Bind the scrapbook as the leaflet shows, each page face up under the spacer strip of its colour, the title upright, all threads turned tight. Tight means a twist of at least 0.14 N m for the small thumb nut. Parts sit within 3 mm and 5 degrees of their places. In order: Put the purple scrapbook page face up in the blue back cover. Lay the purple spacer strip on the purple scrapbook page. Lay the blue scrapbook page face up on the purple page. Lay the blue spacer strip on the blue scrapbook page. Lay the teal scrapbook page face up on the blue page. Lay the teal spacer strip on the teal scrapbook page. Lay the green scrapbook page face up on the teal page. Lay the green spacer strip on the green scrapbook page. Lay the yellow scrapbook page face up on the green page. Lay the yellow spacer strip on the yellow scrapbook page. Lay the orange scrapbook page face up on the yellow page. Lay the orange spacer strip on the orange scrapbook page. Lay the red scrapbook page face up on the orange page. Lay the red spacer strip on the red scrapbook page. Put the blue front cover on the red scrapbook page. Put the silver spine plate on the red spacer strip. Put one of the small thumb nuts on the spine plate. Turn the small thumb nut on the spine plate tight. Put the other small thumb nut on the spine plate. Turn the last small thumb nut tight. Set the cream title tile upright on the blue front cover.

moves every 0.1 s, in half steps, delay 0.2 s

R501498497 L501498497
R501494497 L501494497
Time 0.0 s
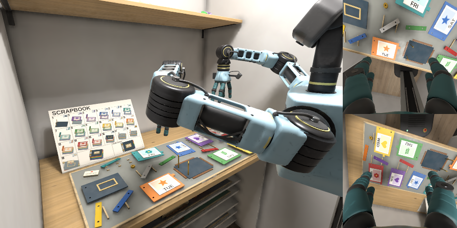C517 R566546481500600500438500422112t519434631i519566631m481566631r481434631e642505485 L504562420500600500562500578111t519566631i519434631m481434631r481566631e502519344

R501484497e498486501 L501484497e501486502
R501470497e498470501 L502470499e501472502
R501454497e498454501 L502454499e501456502
R501440497e496444499 L501440497e501446504
R501432497e496440499 L501432497e501440504
R501432497e496438499 L501432497e501438504
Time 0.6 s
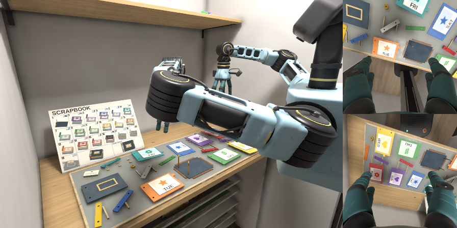C517 R566542481500600500438500422112t519434631i519566631m481566631r481434631e641501485 L504558420500600500562500578111t519566631i519434631m481434631r481566631e502515344

R501434497e497438499 L501434497e501438504
R502438499e497440499 L501438497e501442502
R502440499e497444499 L501442497e501444502
R501446497e498448501 L501448497e501448502
R501446497e496448501 L501446497e501448502
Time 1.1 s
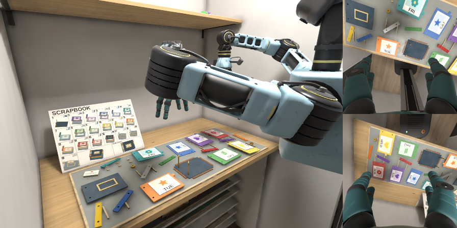C517 R566529481500600500438500422112t519434631i519566631m481566631r481434631e641489485 L504545420500600500562500578111t519566631i519434631m481434631r481566631e503503344

R501446497e496446501 L501446497e499448503
R501444497e498444501 L501444497e499444503
R501444497e498442501 L501446497e499444503
R501452497e499444503 L501452497e498446501
R501466497e499458503 L501464497e499460503
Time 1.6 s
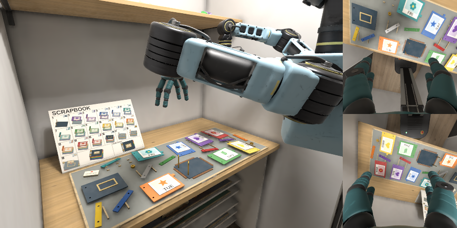C517 R566518481500600500438500422112t519434631i519566631m481566631r481434631e641478485 L504534420500600500562500578111t519566631i519434631m481434631r481566631e502492344

hold
hold
L502496499
R501496497
hold
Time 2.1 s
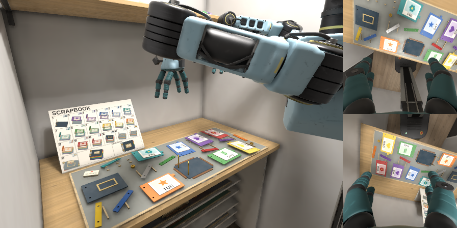C517 R566512481500600500438500422112t519434631i519566631m481566631r481434631e641471485 L504528420500600500562500578111t519566631i519434631m481434631r481566631e502484344

hold
hold
B502501498
B509507490
B520515478
B531523466
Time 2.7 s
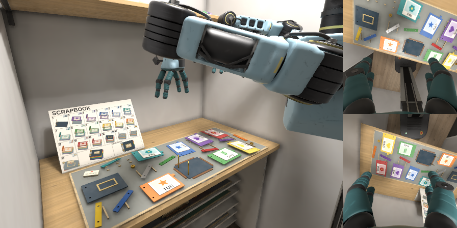C517 R566512481500600500438500422112t519434631i519566631m481566631r481434631e641471485 L504527420500600500562500578111t519566631i519434631m481434631r481566631e502484345

B539530458
B545534452
B547534449
R506498498 B545532451
B539529457
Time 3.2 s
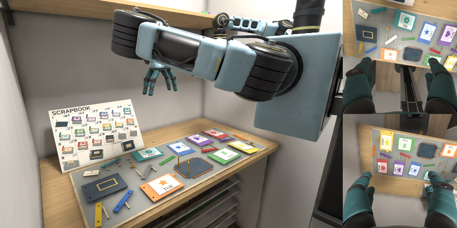C517 R559512488500600500428500431112t519434631i519566631m481566631r481434631e634471482 L489528436500600500572500570111t519566631i519434631m481434631r481566631e478485361

B531523466
B521516477
B509507490
hold
L509496495
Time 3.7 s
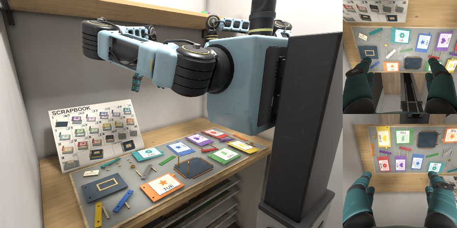C517 R553512497500600500419500442112t519434631i519566631m481566631r481434631e628471480 L476528456500600500581500558111t519566631i519434631m481434631r481566631e455484383

hold
hold
hold
hold
hold
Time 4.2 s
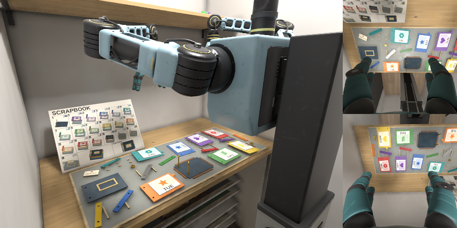C517 R555512497500600500418500442112t519434631i519566631m481566631r481434631e628471480 L478527456500600500581500558111t519566631i519434631m481434631r481566631e455484383

hold
hold
hold
hold
R496520501t500504500i500496500m500496500r500504500 L499508496500490500500t500495500i500505500m500505500r500495500
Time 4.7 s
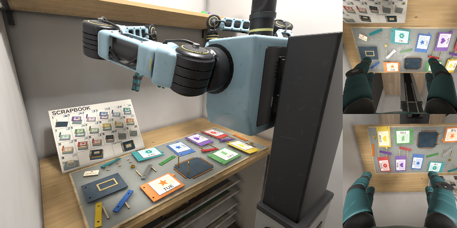C517 R554512497500600500418500442112t519434631i519566631m481566631r481434631e628471480 L477527456500600500581500558111t519566631i519434631m481434631r481566631e455484383

R495546504t500512500i500488500m500488500r500512500 L497516492500476500500t500488500i500512500m500512500r500488500
R489596510t500512500 L493534487500450500500t500488500i500512500m500512500r500488500
R481644517t500511500i500489500m500489500r500511500 L488552485500424500500t500489500i500511500m500511500r500489500
R473688526t500511500i500489500m500489500r500511500 L483570483500398500500t500489500i500511500m500511500r500489500
R468718530501498502500t500502500i500497500m500497500r500503500e459562535 L481584481500380500500t500497501i500504501m500505501r500495501
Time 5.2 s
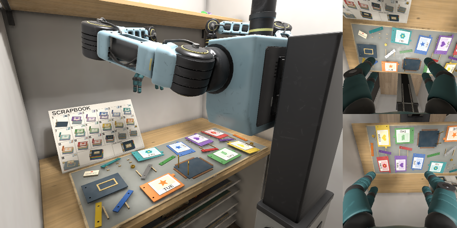C517 R553518498500600500418500442096t519445631i519556632m481556632r481444632e627473481 L477530455500600500574500567095t519555631i519444631m481444631r481556631e454485383

R468726530t500510500i500484500m500484500r500516500e451566534 L479590478500370500500t500489500i500518500m500518500r500482500
R473722526t500503500i500497500m500497500r500503500e443570531 L479594476500366500500t500497499i500503499m500503499r500497499
R479702518t500500499i500501500m500501500r500499500 L481594475500364500500i500501499m500501499r500499499
R487680511t500499499i500502499m500502499r500498499 L481594475500362500500e489524481
R494656506e461576516 L481594475500362500500t500501500e490526484
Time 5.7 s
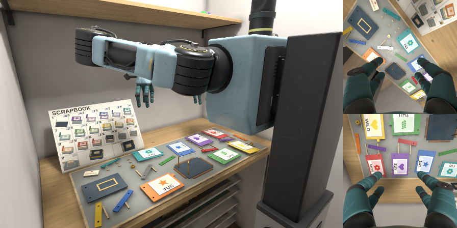C517 R547559504501600499419500442069t519457632i519542632m481542632r481458632e619485488 L473546452500600500504500600066t519542632i519459632m481459632r481541632e451490378

R499638503t500501500e472580512 L481594475500362500500
R500622500e471574508 L481596475500362500500
R501608497e472560505 L481594475501362502500
R501586497 L479596476501362502500
R501560497 L479594476500364500500
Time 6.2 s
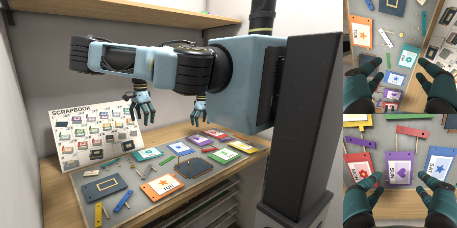C517 R545591506500600499419500441072t519456631i519544631m481544631r481456631e611500491 L469566447500600500420500560072t519544631i519456631m481456631r481544631e448496375

R501534497 L481586477500374500500
R501518497 L485576480500388500500
L488558483500414500500
L492540488500440500500
L495522493501466502500
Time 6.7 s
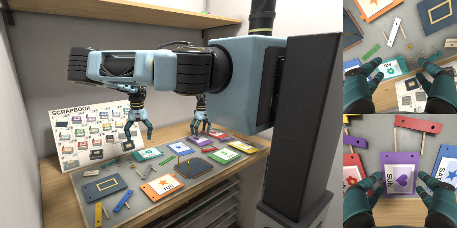C517 R545603506500600500419500441072t519456631i519544631m481544631r481456631e608506491 L464584443500600499403500475072t519544631i519456631m481456631r481544631e447503373

L499512496
hold
L501500497502498499500
hold
hold
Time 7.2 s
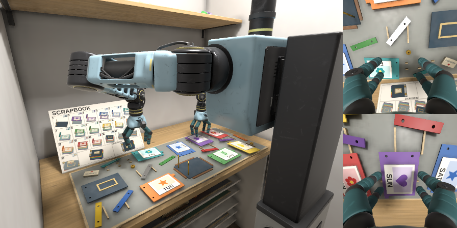C517 R545604506500600500419500441072t519456631i519544631m481544631r481456631e608506491 L463590442500600499414499450072t519544631i519456631m481456631r481544631e447506373

L502500499500500500500
L502500499
hold
hold
hold
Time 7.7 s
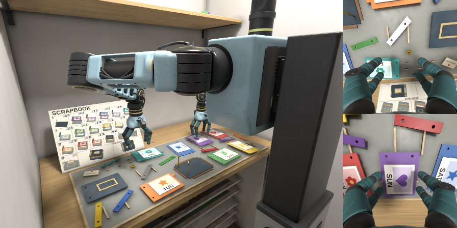C517 R545604506500600500419500441072t519456631i519544631m481544631r481456631e608506491 L463590442500600500414500449072t519544631i519456631m481456631r481544631e447506373

R503498497 L501498497
L503496497
hold
R501498497
L501498497
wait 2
R502506499
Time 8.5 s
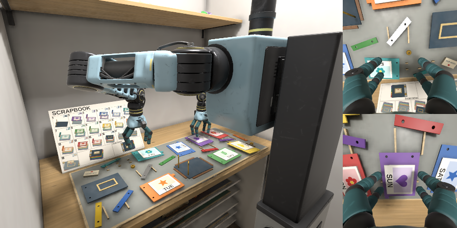C517 R545604506500600500419500441072t519456631i519544631m481544631r481456631e608506491 L463589442500600500414500449072t519544631i519456631m481456631r481544631e447506372

R502514499
R502524499
R502530499
R500532500
R500532500
R501528497
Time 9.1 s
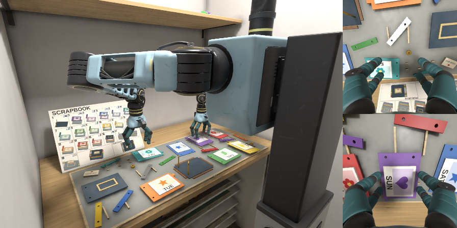C517 R545607506500600500419500441072t519456631i519544631m481544631r481456631e607508491 L463589442500600500414500449072t519544631i519456631m481456631r481544631e447506372

R501524497
R501518497
hold
hold
R501502497
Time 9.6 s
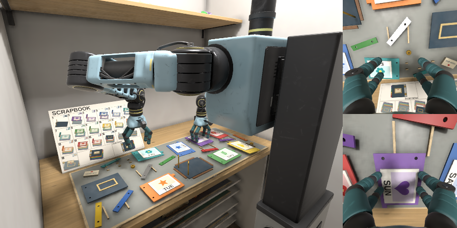C517 R545613506500600500419500441072t519456631i519544631m481544631r481456631e605511491 L463589442500600500414500449072t519544631i519456631m481456631r481544631e447506372

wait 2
Rt500511500i500489500m500489500r500511500
Ri500485500m500485500r500516500
Rt500520497i500469495m500469495r500531495
Rt500527494i500460488m500461488r500540488
hold
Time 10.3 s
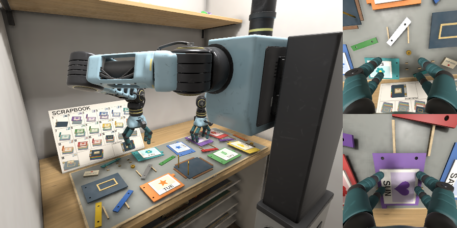C517 R545613506500600500419500441061t519461631i519539631m481538631r481461631e605511491 L463589442500600500414500449072t519544631i519456631m481456631r481544631e447506372

hold
R501488497
R501470497499498498500
R499438492500486500500
R498416482500468500500
R496418465500438500500
R492434452500412500500
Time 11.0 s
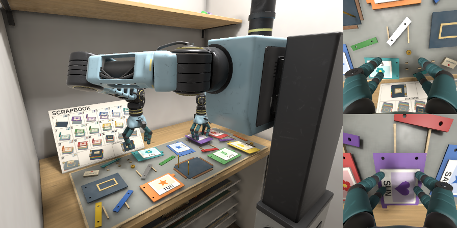C517 R545607505500600500421500438061t519462631i519539631m481538631r481461631e606509491 L463590442500600500414500449072t519544631i519456631m481456631r481544631e447506372

R490458440499388498500e496474499
R488478434499374498500e489484500
R486488431499366498500e478488499
R486492429500362500500e478494499
R487492428500360500500e480490498 L501500497
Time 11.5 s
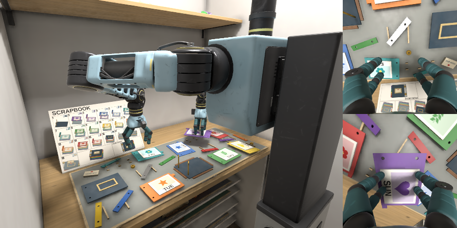C517 R543597495500600500477500403061t519462631i519539631m481538631r481461631e609502491 L463589442500600500414500449072t519544631i519456631m481456631r481544631e447506372

R487494428498360501500 Le501500502
R487494426498362501500
R487494426500362500500
R487496428500362500500
R487494428500360500500
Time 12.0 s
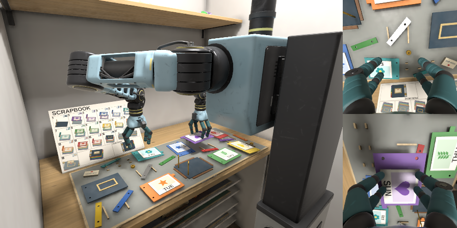C517 R540596481500600500567500426061t518462631i519539631m481538631r481461631e604500491 L463589442500600500414500449072t519544631i519456631m481456631r481544631e447505372

R486494429500360500500
R486494429498360501500
R486494429498362501500e456492490
R487494428500362500500
R487494428500362500500
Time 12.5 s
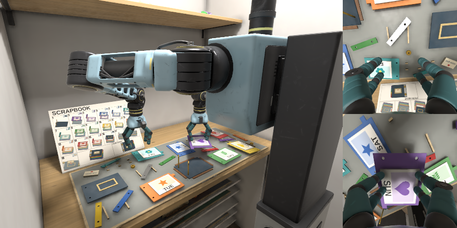C517 R536595467500600500599500514061t519462631i519539631m481538631r481461631e598499490 L463590442500600500414500449072t519544631i519456631m481456631r481544631e447505373

R487494428500360500500
R487494428500360500500
R487494428498360501500e448494480
R487494428498362501500e448492478
R488496430497364499500
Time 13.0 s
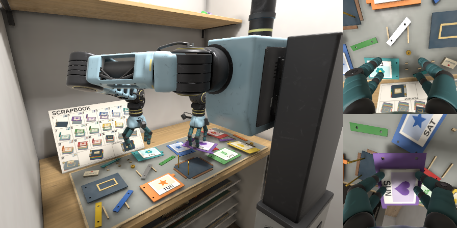C517 R533594453500600501544499590061t519462631i519539631m481538631r481461631e588498488 L463590442500600500414500449072t519544631i519456631m481456631r481544631e447506372

R488494434500372500500
R490496442500386500500
R493500456500412500500
R496506470498438501500
R498506484498466501500
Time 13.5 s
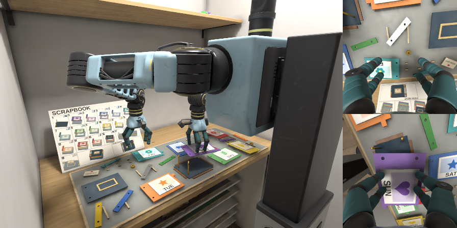C517 R530593440500600501459500591061t519462631i519539631m481538631r481461631e578496483 L463590442500600500414500449072t519544631i519456631m481456631r481544631e447506372

R501504491
hold
hold
hold
R502500499500500500500
